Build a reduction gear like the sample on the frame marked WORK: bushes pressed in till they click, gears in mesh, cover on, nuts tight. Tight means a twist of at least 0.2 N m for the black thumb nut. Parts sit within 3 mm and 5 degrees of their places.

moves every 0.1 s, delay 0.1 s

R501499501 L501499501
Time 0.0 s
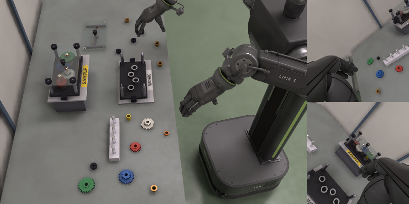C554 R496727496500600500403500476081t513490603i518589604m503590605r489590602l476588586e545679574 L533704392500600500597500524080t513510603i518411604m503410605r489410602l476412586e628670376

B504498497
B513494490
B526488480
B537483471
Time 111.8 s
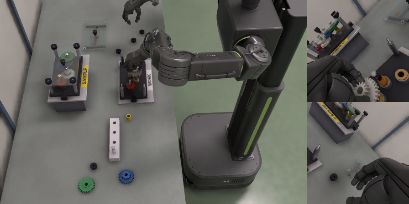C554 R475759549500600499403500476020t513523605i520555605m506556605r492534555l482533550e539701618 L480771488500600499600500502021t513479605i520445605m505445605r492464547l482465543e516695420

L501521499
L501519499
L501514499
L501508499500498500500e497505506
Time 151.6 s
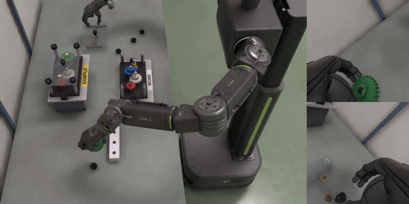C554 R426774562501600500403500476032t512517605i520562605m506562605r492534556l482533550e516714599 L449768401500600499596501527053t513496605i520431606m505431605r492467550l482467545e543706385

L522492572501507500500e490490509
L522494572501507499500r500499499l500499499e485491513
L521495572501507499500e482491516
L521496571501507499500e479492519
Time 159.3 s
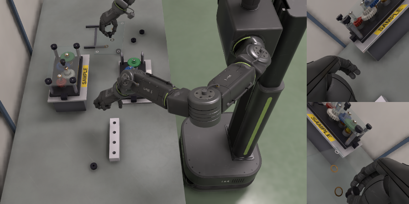C554 R452758526500600500403500476013t513526604i520551606m505552605r492534548l482534543e515701595 L457768434500600501600500499066t513500604i520422605m506421605r491466555l482467550e539702388

R541498443e483490465 L483508436500491500500
R541500444t500514496r499501499l500501500e483491462 L483509436500491500500
R539501446 L483510436499491501500
R536502450 L484511437499492501500
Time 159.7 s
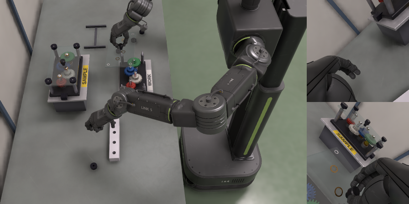C554 R465758507500600500403500476013t513526604i520551605m505552605r492535548l482534543e510697584 L452771412501600501600499509066t513500604i520422605m506421605r491466555l482467550e542705385

R529504461 L485516441499492501500
R521506473 L486520448499492500500e490515506
R512505486 L490522463499492500500e487513508
L494521479499493500500e490513507
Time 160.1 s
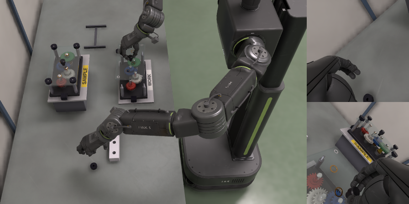C554 R476759493500600500403500476013t512526604i519551605m505552605r491535547l482535543e506697573 L447776391500600501598499518066t513500604i520422605m506421605r491466555l482467550e541710385

R503500499 L498514492
L500507498499498501500
hold
R501499501
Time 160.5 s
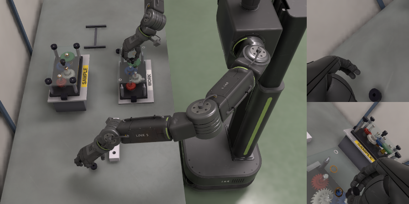C554 R477760491500600500403500476013t512526604i519551605m505552605r491535547l482535543e505697571 L445782386500600500597500524066t513500604i520422605m506421605r491466555l482467550e539713386

hold
hold
hold
hold
R501499503 L502498504
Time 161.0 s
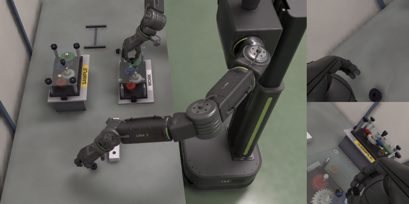C554 R477760491500600500403500476013t512526604i519551605m505552605r491535547l482535543e505697571 L445782386500600500597500524066t513500604i520422605m506421605r491466555l482467550e539713386

hold
hold
R501499502
hold
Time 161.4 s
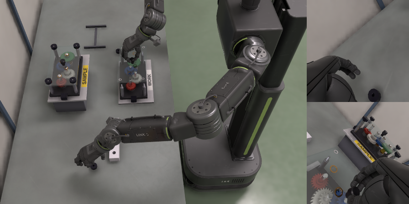C554 R477760491500600500403500476013t512526604i519551605m505552605r491535547l482535543e505698572 L445782386500600500597500524066t513500604i520422605m506421605r491466555l482467550e539713386

hold
R501504500500497500500 L501509501t500496500i500504500m500503500
R501509499500495500500 L501519501t500491500i500510500m500509500
R501512499500495499500 L501525502t500488500i500513500m500512500
R501511500e498505499 L501525501t500489500i500506500m500512500
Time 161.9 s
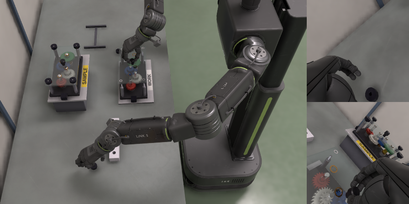C554 R477762491500600500404500472013t512526604i519551605m505552605r491535547l482535543e505698572 L445786386500600500597500524055t513495604i520428605m506427605r491466555l482467550e538714387

R501508501e499502499 L501521501t500496500i500505500m500505500
R502506501 L502516501t500497500i500503500m500503500
R502505501 Li500502500
R502505501 Lt500493499i500504500m500504499r500500499l501499499
